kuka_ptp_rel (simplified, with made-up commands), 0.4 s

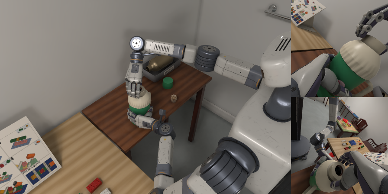R joints 88 -1 -78 31 116 -95 -90, 619 29 228, -1 1 -100, -56 83 1, 70, tips 15 4 125, 21 89 125, 4 89 126, -13 89 122, -27 88 110. L joints 21 17 -53 96 -47 -57 156, 614 30 85, 78 -57 -25, -59 -81 -2, 96, tips 18 13 123, 23 -109 122, 6 -108 125, -10 -107 121, -28 -102 104. Torso joints 671. Base. Camera 7 562 1010, 51 -48 -72, -71 -71 -3

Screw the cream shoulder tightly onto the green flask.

R: PTP_REL {A1 0.21, A2 -0.39, A3 -0.14, A4 -0.49, A5 -0.24, A6 -0.22, A7 -0.26}
R: GRIP(64.3)
R: SET_thumb({thumb_x -0.1, thumb_y 2.7, thumb_z 0.0})
R: SET_index({index_x 0.0, index_y -5.2, index_z 0.1})
R: SET_middle({middle_x 0.0, middle_y -5.1, middle_z 0.0})
R: SET_ring({ring_x 0.0, ring_y -4.2, ring_z 0.0})
R: SET_little({little_x 0.8, little_y -5.7, little_z 1.4})
L: PTP_REL {A1 -0.02, A2 0.08, A3 0.04, A4 0.03, A5 0.04, A6 0.06, A7 0.05}
L: GRIP(91.1)
